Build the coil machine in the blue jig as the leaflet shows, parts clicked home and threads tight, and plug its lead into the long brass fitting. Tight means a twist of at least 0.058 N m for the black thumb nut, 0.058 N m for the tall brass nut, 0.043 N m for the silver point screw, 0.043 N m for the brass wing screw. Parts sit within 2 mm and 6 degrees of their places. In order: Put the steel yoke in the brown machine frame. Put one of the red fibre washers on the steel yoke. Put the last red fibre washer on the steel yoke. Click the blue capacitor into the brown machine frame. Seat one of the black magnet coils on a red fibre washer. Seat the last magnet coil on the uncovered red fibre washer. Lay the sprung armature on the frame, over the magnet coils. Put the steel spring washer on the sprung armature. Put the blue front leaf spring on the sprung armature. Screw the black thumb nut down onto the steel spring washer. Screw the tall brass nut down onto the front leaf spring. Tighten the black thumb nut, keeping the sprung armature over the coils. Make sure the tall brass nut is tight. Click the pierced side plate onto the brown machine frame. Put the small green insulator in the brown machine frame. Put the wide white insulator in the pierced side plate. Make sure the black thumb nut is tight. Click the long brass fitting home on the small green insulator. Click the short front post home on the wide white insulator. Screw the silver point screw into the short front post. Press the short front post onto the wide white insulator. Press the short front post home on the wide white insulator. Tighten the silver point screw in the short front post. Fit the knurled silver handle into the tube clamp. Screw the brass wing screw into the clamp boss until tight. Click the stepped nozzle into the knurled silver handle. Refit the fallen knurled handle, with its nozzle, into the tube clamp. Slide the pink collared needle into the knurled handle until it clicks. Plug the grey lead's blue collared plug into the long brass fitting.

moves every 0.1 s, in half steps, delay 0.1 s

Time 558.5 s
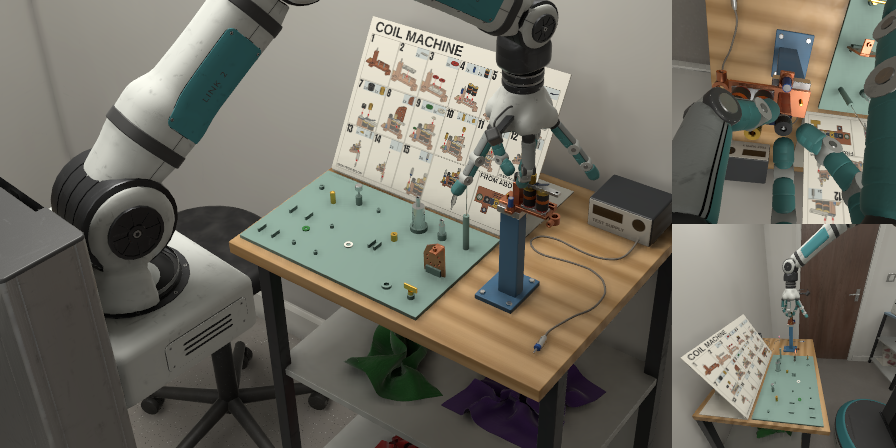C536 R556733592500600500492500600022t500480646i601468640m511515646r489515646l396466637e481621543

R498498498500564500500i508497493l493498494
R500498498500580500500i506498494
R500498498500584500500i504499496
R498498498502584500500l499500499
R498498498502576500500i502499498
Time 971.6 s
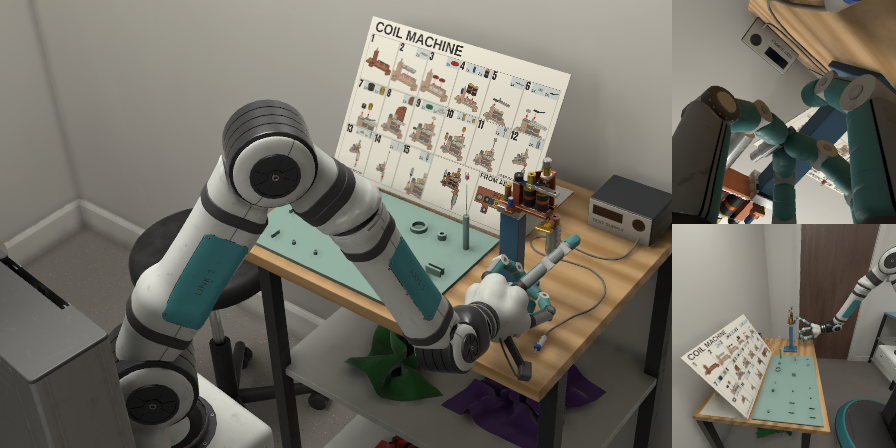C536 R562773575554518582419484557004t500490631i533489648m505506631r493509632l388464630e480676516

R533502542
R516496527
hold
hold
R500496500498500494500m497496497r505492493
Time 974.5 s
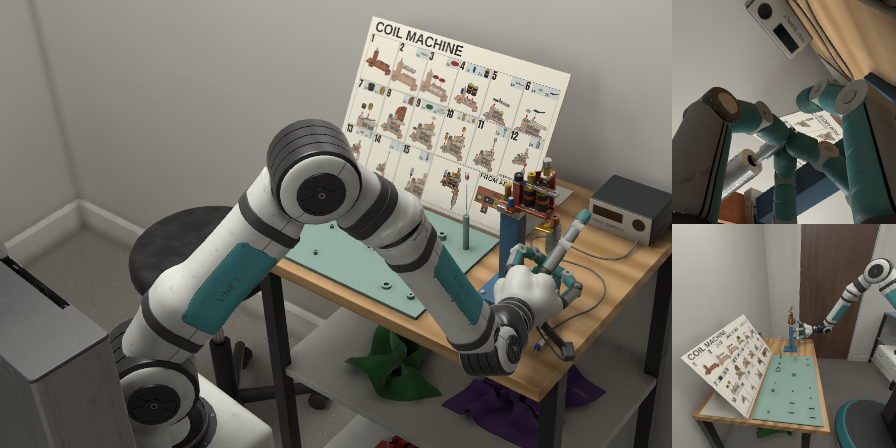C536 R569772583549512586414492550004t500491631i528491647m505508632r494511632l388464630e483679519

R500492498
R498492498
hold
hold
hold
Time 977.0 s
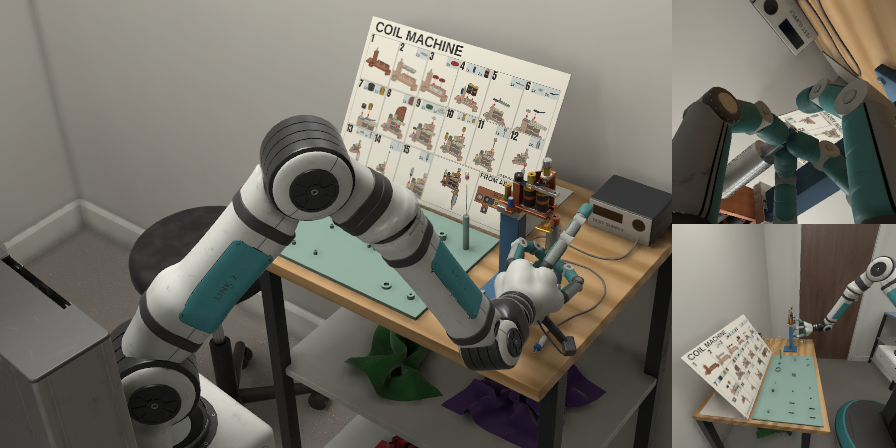C536 R569769583549512586414491550005t500491632i528491647m506508632r494511632l388464630e481677518

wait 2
R498490500
R498492500
R498494500
R498496500
R498500500
R498502500498500500500
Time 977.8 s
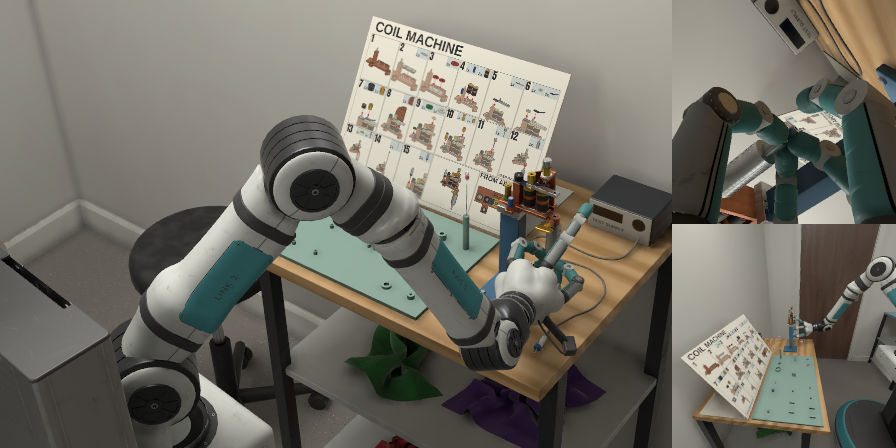C536 R569768583549512586414492550005t500491632i528491647m506508632r494511632l388464630e481677518

hold
hold
hold
R498502500
hold
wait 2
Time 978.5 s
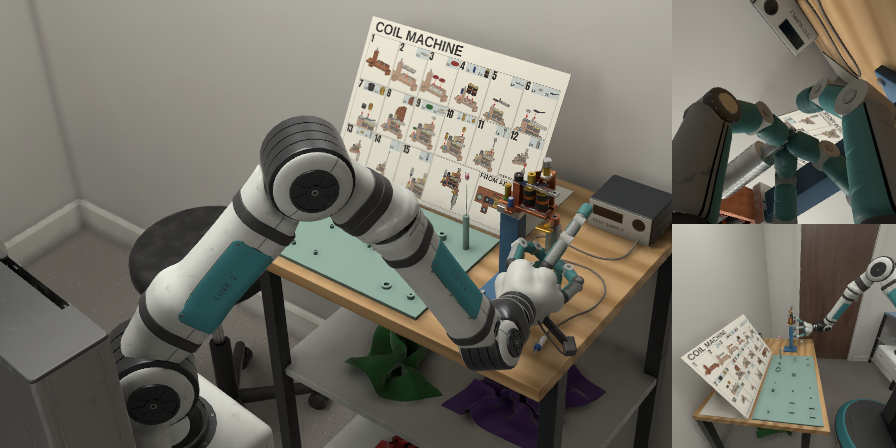C536 R569769583549512586414492550005t500492631i528491647m506508632r494511632l388464630e481677518

R498504500
hold
hold
R498496498
R496492496
hold
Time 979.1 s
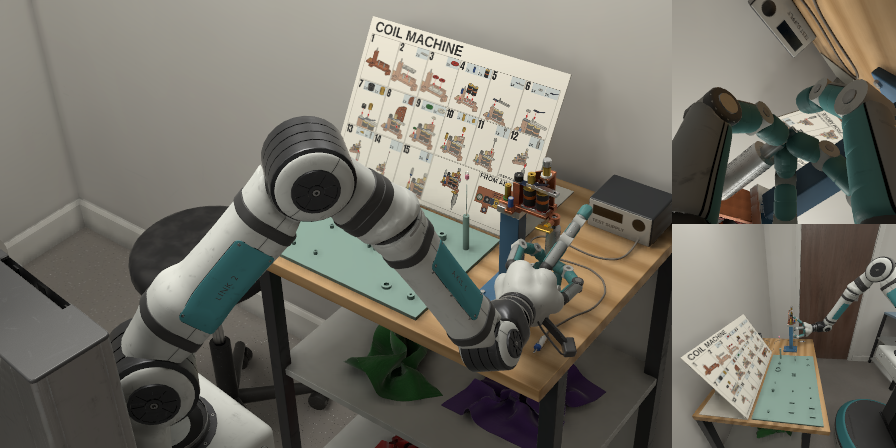C536 R569769583549513586414492550005t500492631i528491647m506508632r494511632l388464630e481677518

hold
hold
Rt500481513m503504504r497504499
Rt500477514m504506505
Rt500484508m504506505r497504499
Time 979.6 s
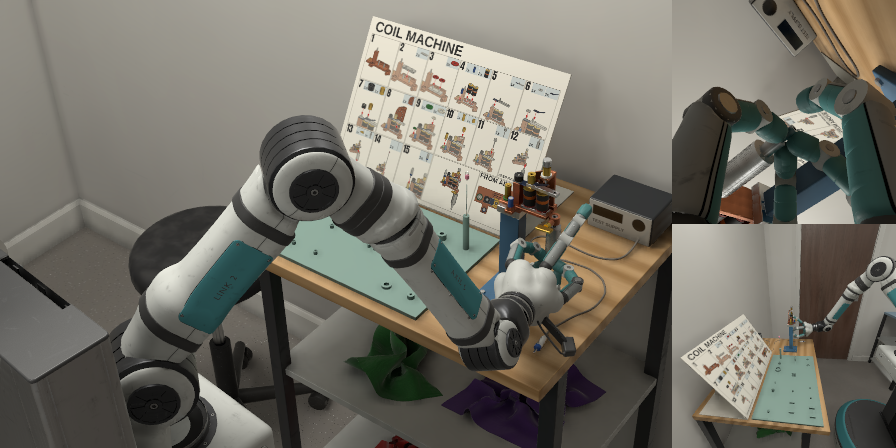C536 R569769583549513586414492550017t500479641i528491647m508510635r493513631l388464630e481677518

Rt500488502m503505505r493508506
Rt500489500i497501499m502503504r493508506
Rt500491499m502503503r495506505
Rt500489500i497500499m502503503r497504504
Rt500494504i499500500m502503503r501499502
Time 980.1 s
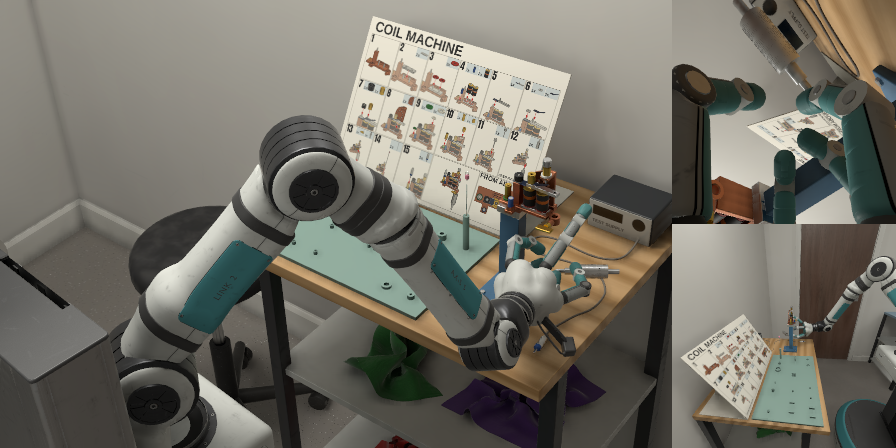C536 R569769583549513586414492550040t500462642i526492646m512516641r485521637l388464630e481677518

Rt500505504m502502503r503496501
Rt500507504i501500500m502502503r503495501
Rt500511501i501500500m502502503r503495501
Rt500508500m502503503r501497502
Rt500507499r500499502
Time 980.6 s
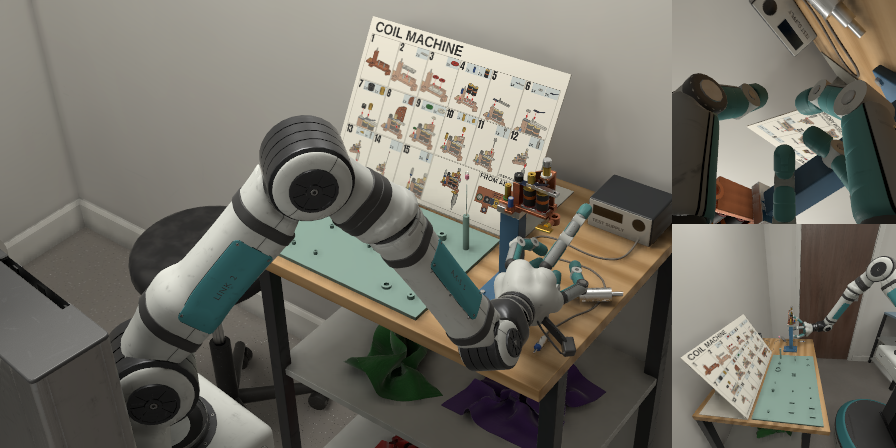C536 R569769583549513586414492550036t500468647i527491646m515520645r488517639l388464630e481677518

Rr499501502
Rr499502503
Rr499502503
R493490486r499502503
R482480471r498502503
R471466448r498502503
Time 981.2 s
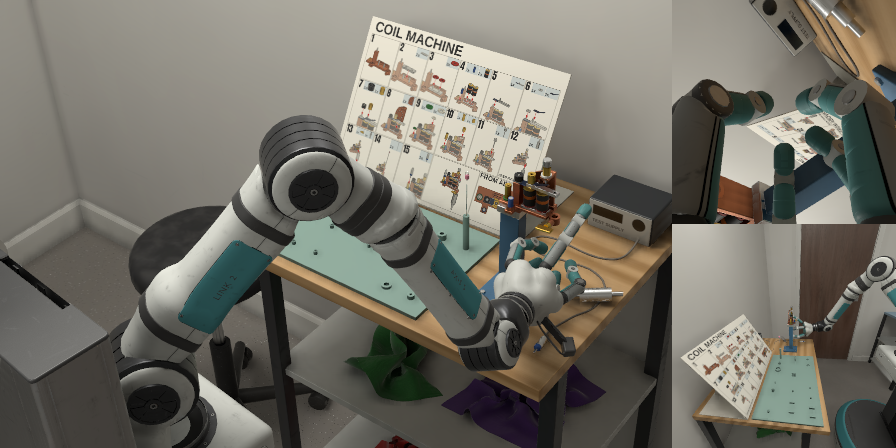C536 R568768581549513586414492550035t500473647i527491646m515521647r486519644l388464630e479675516

R459454430r498502502
R457452427
R462458436
R475472459
hold
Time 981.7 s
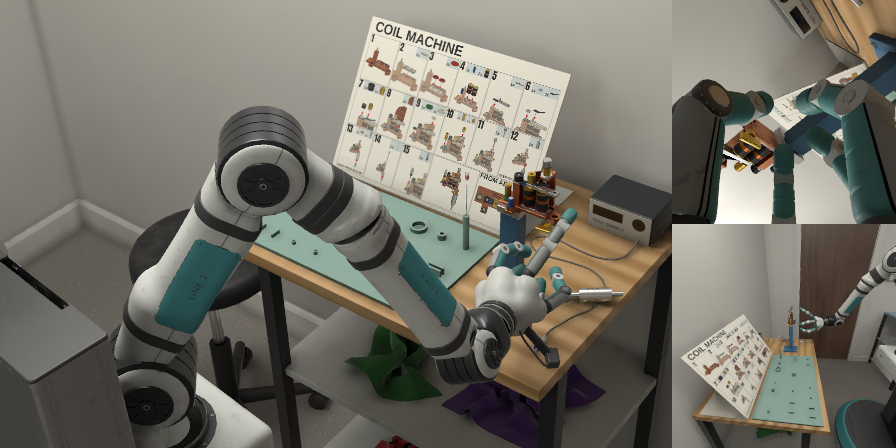C536 R558758564550513586414492551037t500473647i527491646m515521647r484521647l388464630e467667508

hold
hold
hold
Rt500495502i507498503m503504502r497504502
Rt500481505i531490506m513518505r487518505
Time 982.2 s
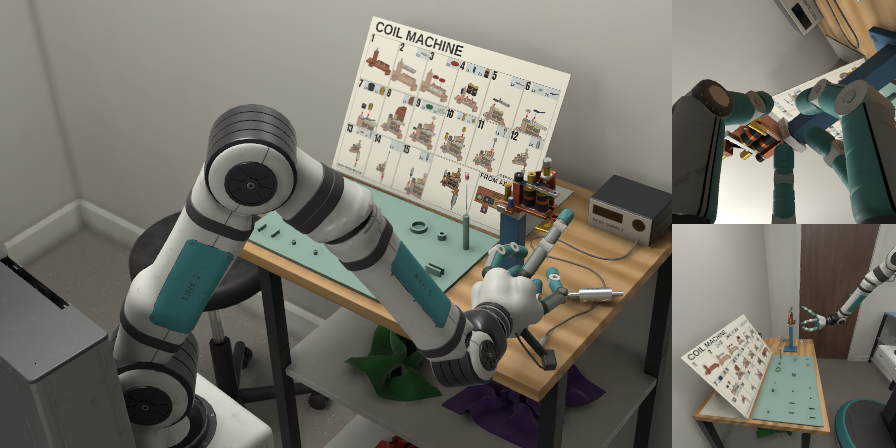C536 R558757564549513586414492550039t500472647i528491647m516522647r484522647l388464630e467667508

Rt500459506i556482500m521529505r479529505l499500499
Rt500451501i572477484m530542500r470542500
Rt500462497i557481478m525535496r475535496l499500500
Rt500476494m518525494r482524494
Rt500487496i513495490
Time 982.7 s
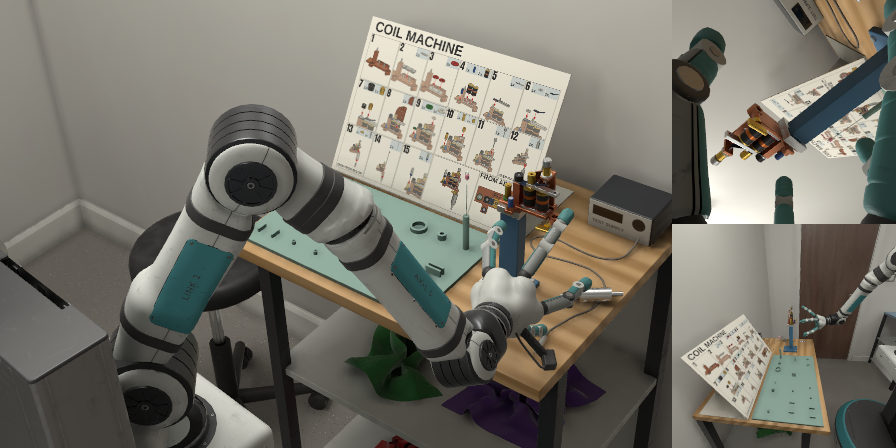C536 R558757564549513586414492550151t500417649i606465634m549568649r451568649l386463628e467667508

Rt500492497i506498495m504505498
Rr499502499
R498496498t500498499
R498488498e500490500
R498472498t500501500e500474500
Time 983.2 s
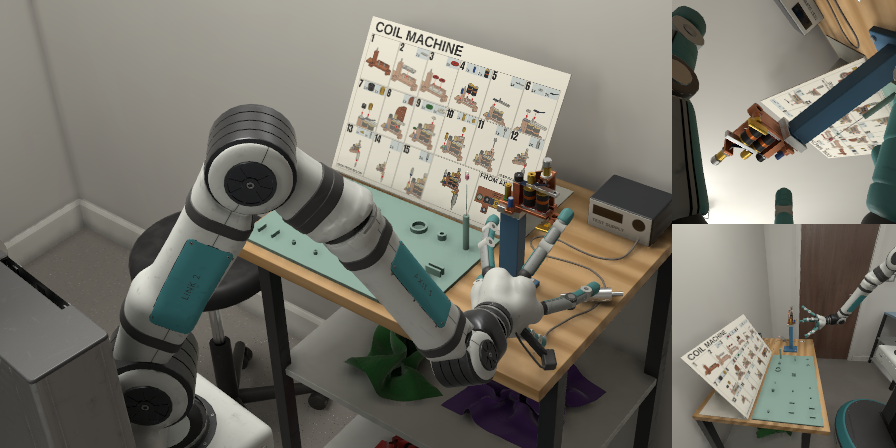C536 R558756564549513586414492550158t500408646i613463629m553573647r447572647l387464629e466666508

R500456500e500460500
R500448500e496454500
R498446498e494454500
R498450498e496456500
R498456498e500458500
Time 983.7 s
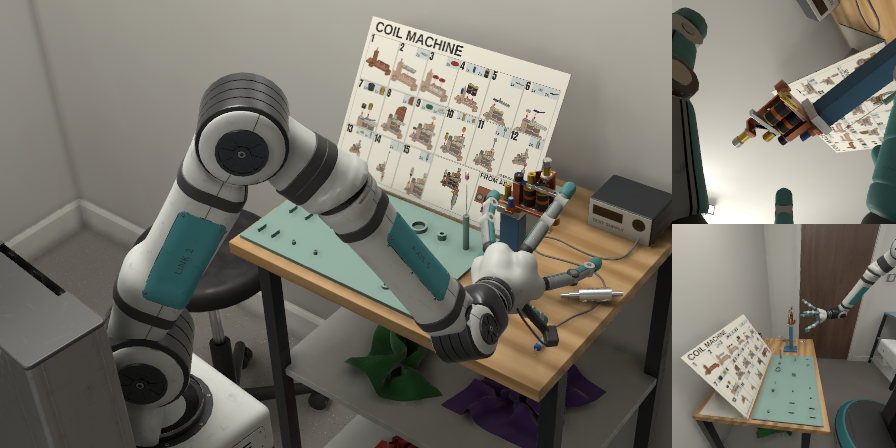C536 R558743564549513586414492550158t500410647i613463629m553573647r447573647l387464629e465654508

R498468500e510464501
Re512478501
hold
hold
hold
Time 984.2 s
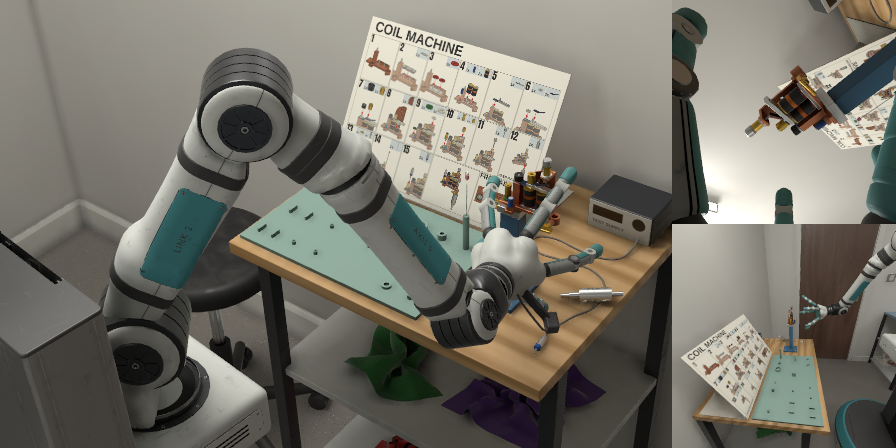C536 R558740564549513586414492550158t500410647i613463629m553573647r447573647l387464629e467649508

hold
R489478483498504500500t500502500m499498500r501498500
R480458463496512498500t500506500m497496500r503496500
R473442448490524497500t500509500m495493500r505493500
R474438440484536497500t500510500m494492500r506492500
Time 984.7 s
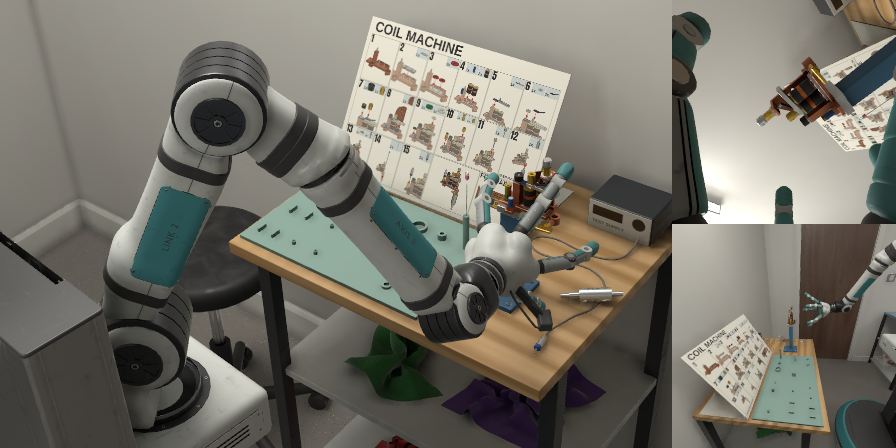C536 R555734559555514583417494556156t500414647i613463629m551570647r449569647l387464629e460646507

R496462442478544505500t500510500m494492500r506492500
R531504448475548518500t500507500m494492500r506492500
R562544470474548530500t500506500m494492500r507491500
R576570497474546540500t500505500m494492500r507491500
R577584517475546548500t500506500m494491500r507491500
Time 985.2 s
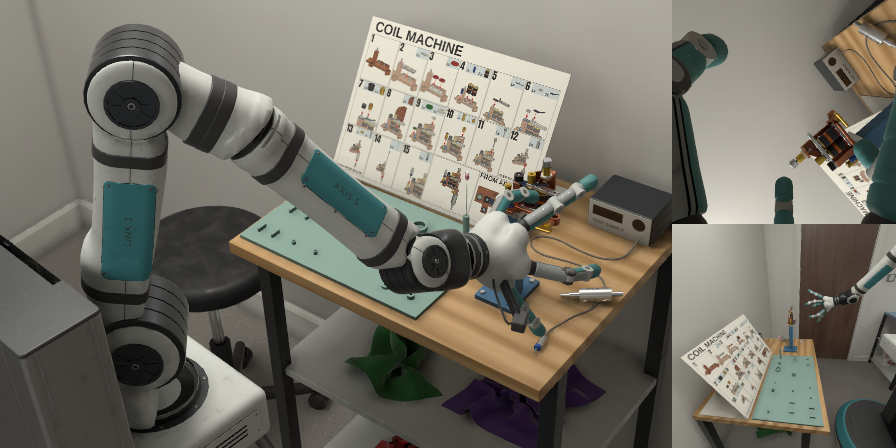C536 R562734546578539550446499584126t500427647i613463629m542557647r459556647l387464629e439640508

R576586527475546552500t500507500m494491500r506491500
R562572526481538545500t500508500m494491500r507491500
R539550522488526535500t500508500m493491500r507490500
R527530514494518524500t500508500m493491500r507490500
R523524513495514520500t500508500m493491500r507490500
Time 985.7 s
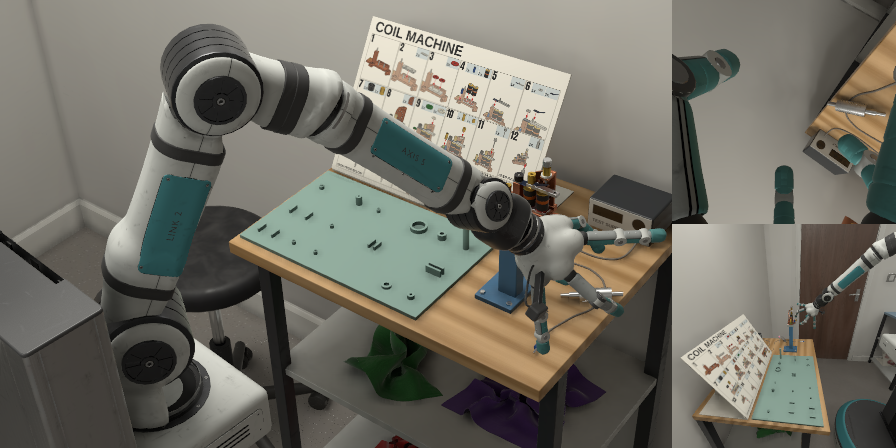C536 R578754551567572516477499597097t500439647i612463629m532544647r469543647l387464629e457645517

R523526511495514520500t500508500m493491500r507491500
R525528510495516520500t500509500m493490500r507491500
R533536518498520528500t500510500m493490500r507490500
R544550527498526538500t500511500m493490500r507490500
R550560535501528542500t500511500m496495500r503495500
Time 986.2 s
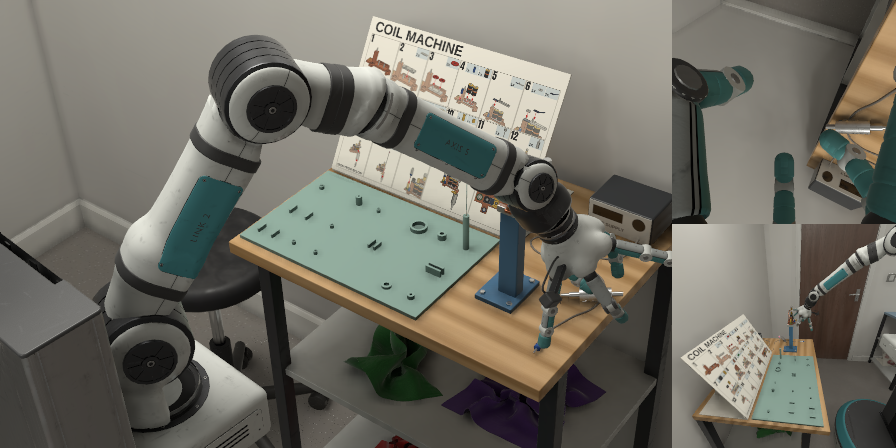C536 R585763554550587505493499600065t500452647i612463629m522530647r479529647l387464629e470652522

R545556543503524540500t500511499m496495499r503496499
R535548550506520538500t500511500
R526538558510516537500t500505500
R505520580512510537500t500505498i498501501m496494498r504495498l501500501
R486504597514504537500t500502500i500500499m499499500r500499500l500500499
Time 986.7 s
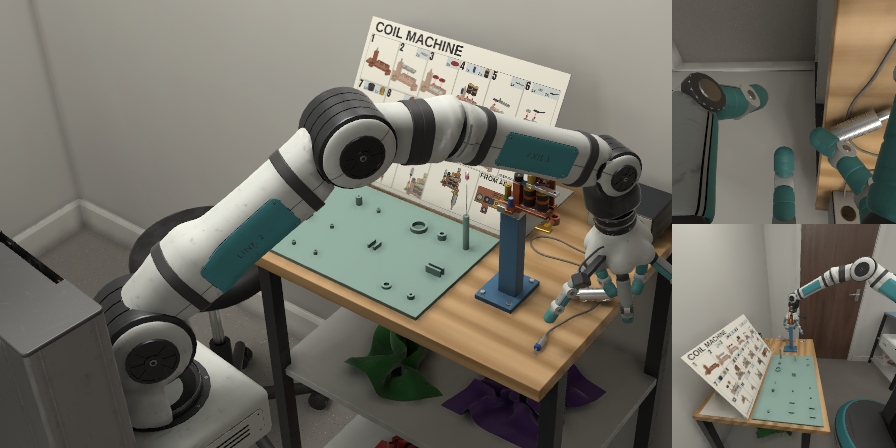C536 R594777568515599503514495599046t500467647i612463629m518524646r483524646l387464629e493676532

R476500592514498529500t500502500i501500499r499501500
R478510568511496519500t500507498i499500501m497496498r503496498l501500501
R486518537507496510500t500500501i501500500m501501501r499501501l498499498
R495522512t500501500m499499500r501500500
R498514500t500507497i497501503m497495498r503496498l500500499
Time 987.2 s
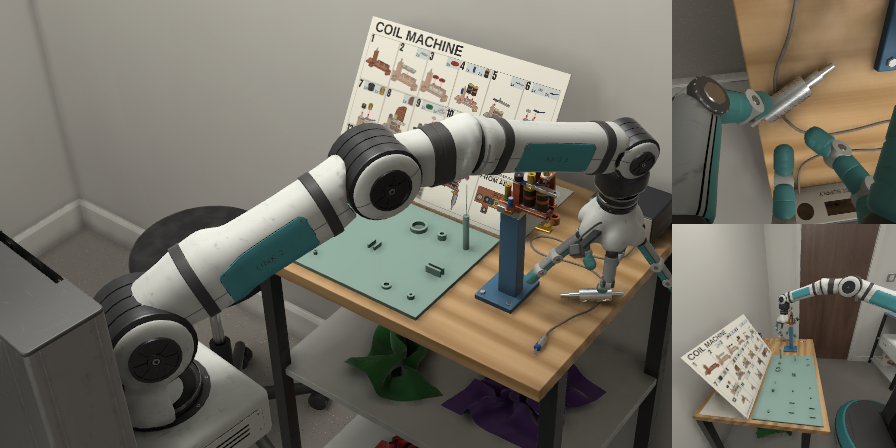C536 R589781586495599511514490599039t500471646i613463629m516522646r484522646l390464631e501695540

Rt500500501i500500499m501502501r499502501l497499497
Rt500499501i501500499m502503501
Rt500496502l497499498
Rt500497501m502503501r498503501l496499496
R498504498500504498500t500498500l498499498
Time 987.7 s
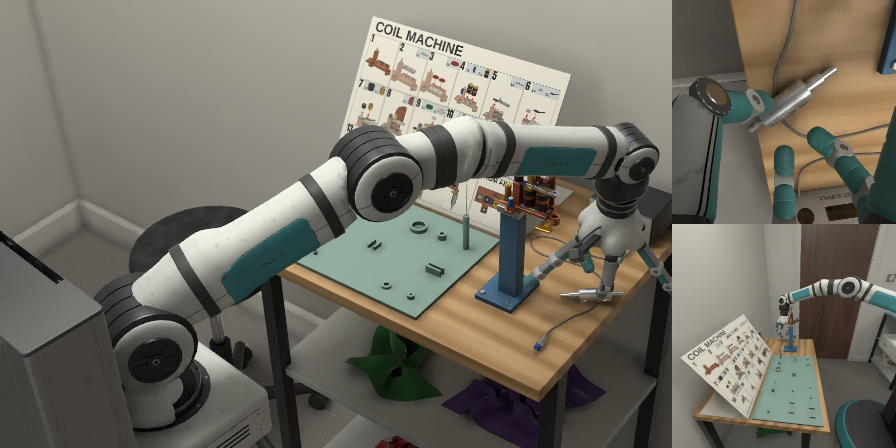C536 R589781586495599511514489598042t500471646i613464629m517523647r483523647l389464631e501695540

R496510498500508498500m501501500
R496512500500506498500
R498512500
R498514500
R498514500
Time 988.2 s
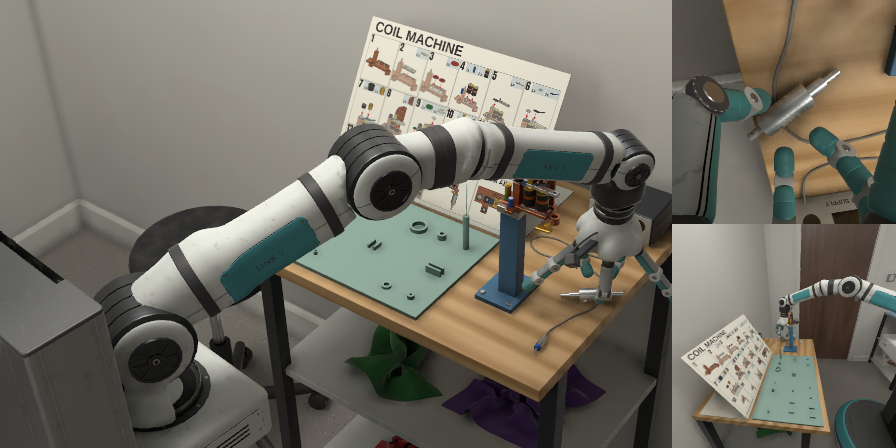C536 R589785587497599511517489598044t500470646i613464629m518524647r482525647l387463629e501695540

R498510500
R498508500
R496508500
R496508500
R498506500
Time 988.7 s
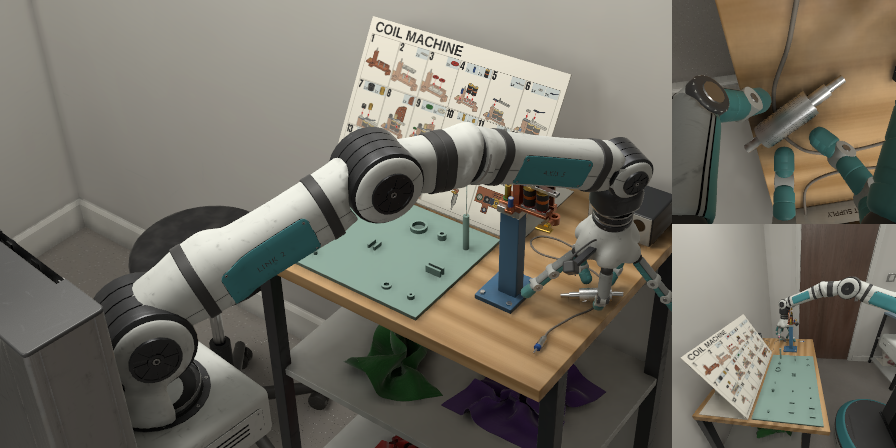C536 R589788587497599511517490598044t500470646i613464629m518524647r482525647l387463629e501696541

hold
R498500500
hold
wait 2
R500502498
R498504498
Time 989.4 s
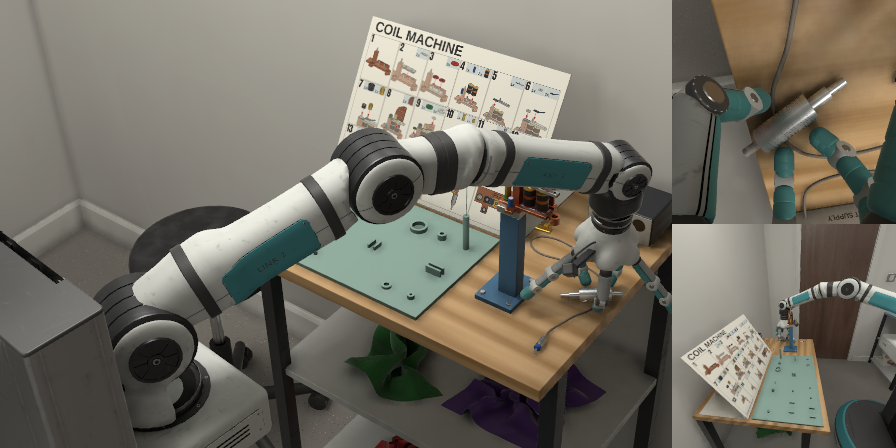C536 R589789587497599511517489598044t500470646i613464629m518524647r482525647l387463629e501697541

hold
R498498500
hold
hold
Rt500501500m499498500r501498500
Rt500504500m497496500r503495500
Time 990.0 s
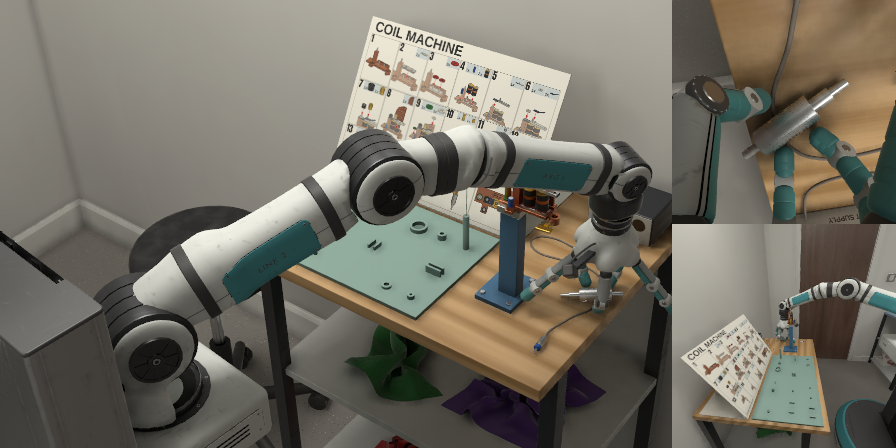C536 R589790587497599511517489598044t500470646i613464629m517524647r483524647l387463629e501697541

Rm497496500
Rt500504501m497496500r503495500
Rt500504501m497496500r504495500
Rt500505500m497496500r504495500
Rt500506500m497496500r504495500
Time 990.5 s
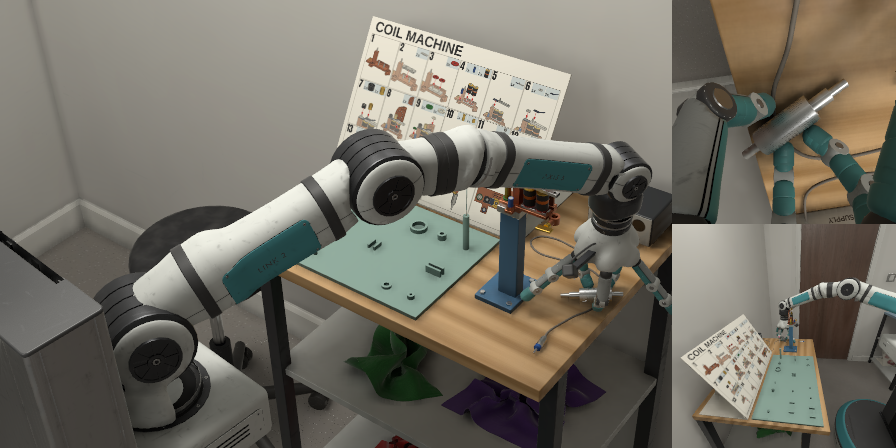C536 R589790587497599511517489598031t500476647i613464629m514519647r487518647l387463629e501697541

Rt500506500m497495500r504495500
Rt500506500m497495500
Rt500506500m496495500r500499499
R498500498t500505497i499500501m497497498r503495497
Rt500512493i496501504m494492494r507489494l503501502
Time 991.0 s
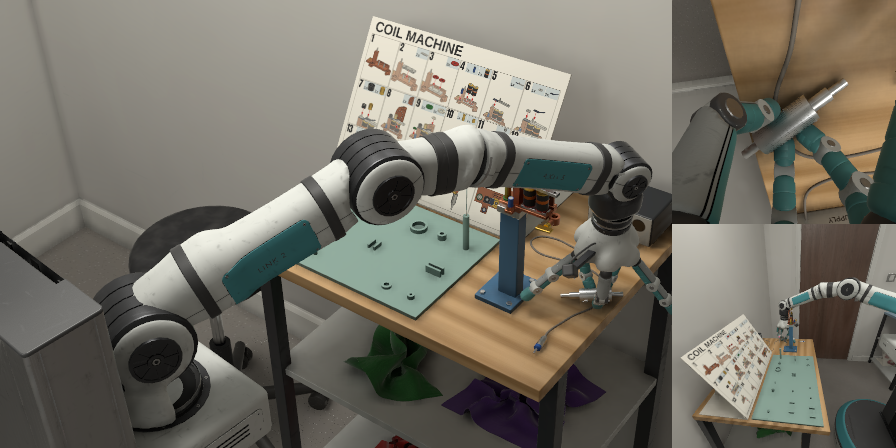C536 R589790587497599511517490598020t500482648i613464629m510515648r490515648l387463629e501697541

Rt500518490i494502505m491487491r511485491l506502505
Rt500519489i494502505m491486491r511484490l506502505
Rt500519490i494502505r510485491l506502505
Ri494502505l506502505
Ri494502505l506502505
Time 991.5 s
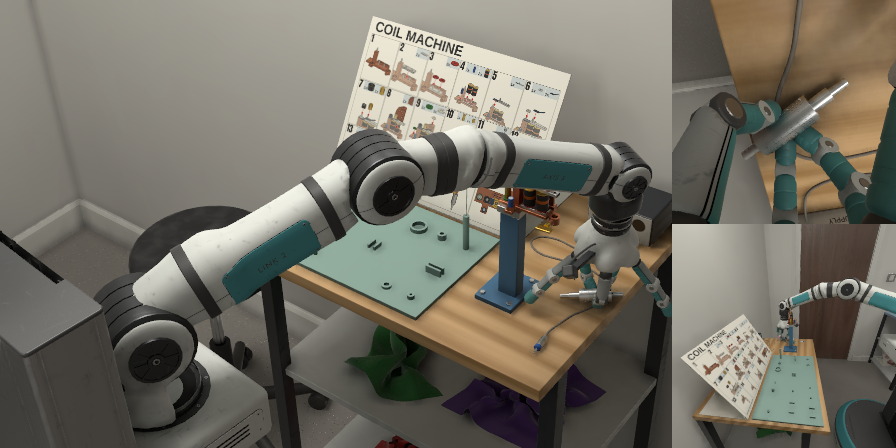C536 R589790587497599511517490598017t500482647i605466636m509513646r492513647l395466636e501697541

Ri494502504l506502504
Ri494502504l506502504
Rl506502504
R498494500i495501503l506502504
R498490500
